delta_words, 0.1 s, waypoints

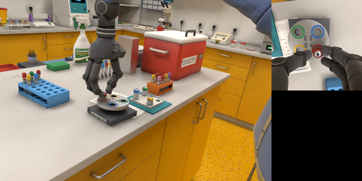R -80 288 729, 1 100 0, -73 1 -69, 20, tips 0 -22 177, 15 20 177, -15 21 177. Base. Camera 380, 4 36 93, 99 -10 0

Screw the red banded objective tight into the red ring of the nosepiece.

R left 1 up 1 away 1 ccw 34 open 8t500496499i500505501m500503501 B499500500
